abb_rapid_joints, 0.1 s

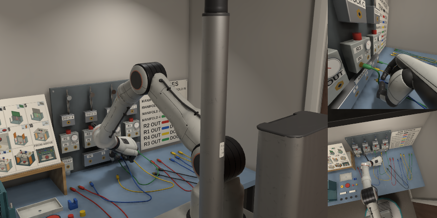R joints -2 51 87 117 -54 0, 810 -143 51, 52 -12 -84, -7 -99 10, 0, tips 24 52 154, 26 78 157, 9 64 88, -14 61 79, -31 59 72. Torso joints 579. Base. Camera -507 652 689, 75 -61 -25, -63 -77 -1
MoveAbsJ [-2.0,50.7,86.7,116.6,-54.1,-0.3], vmax, fine, tool0;
g_MoveTo 0.0;
Set_thumb [23.7,51.8,154.3];
Set_index [26.0,78.1,156.9];
Set_middle [9.1,64.2,88.5];
Set_ring [-14.3,61.3,79.5];
Set_little [-31.1,59.5,72.2];
Set_torso [578.8];
Set_base [0.0,0.0,0.0];

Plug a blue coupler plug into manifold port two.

MoveAbsJ [-1.9,52.3,84.2,116.8,-54.1,-0.9], vmax, fine, tool0;
Set_thumb [25.8,63.2,148.9];
Set_index [28.0,66.6,150.5];
Set_middle [9.1,63.5,89.3];
Set_ring [-14.4,61.4,79.3];
Set_little [-30.2,58.6,72.6];
Set_base [0.1,0.0,0.0];
